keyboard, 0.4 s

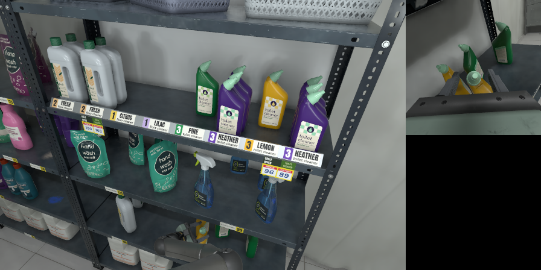R 33 1046 766, 77 29 58, 49 31 -81, 62. Base. Camera 1240, 2 54 84, 100 -3 0

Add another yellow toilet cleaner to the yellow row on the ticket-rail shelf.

> d1 f2 w1 x40
